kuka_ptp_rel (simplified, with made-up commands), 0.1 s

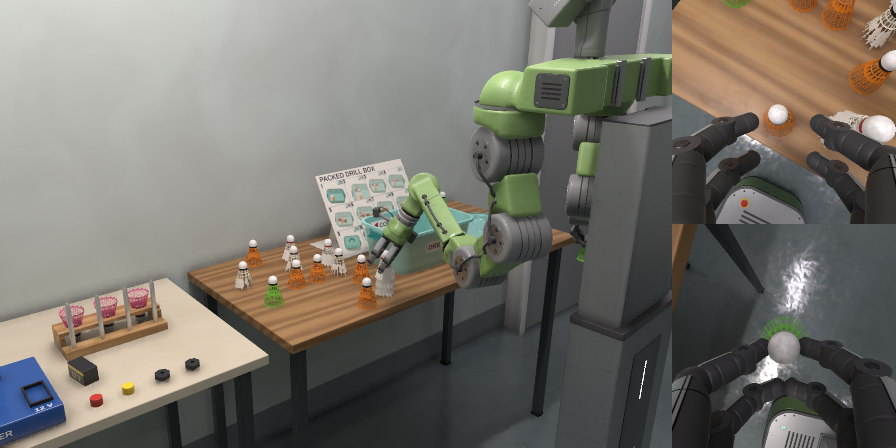R joints 65 -28 81 48 30 -103 131, 260 -611 89, 7 -26 -96, -96 -27 0, 20, tips 18 -17 146, 18 18 146, -18 7 142, -18 -7 142. L joints -24 -22 59 79 120 117 -87, 516 95 140, 44 19 -88, 40 -92 1, 42, tips 18 29 147, 18 -29 147, -18 -29 147, -18 29 147. Torso joints 745. Base. Camera -583 1252 791, 70 -63 -32, -67 -74 -1

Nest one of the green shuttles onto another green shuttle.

R: GRIP(4.8)
L: PTP_REL {A1 0.02, A2 0.00, A3 -0.01, A4 -0.04, A5 -0.36, A6 0.25, A7 0.54}
L: GRIP(41.4)
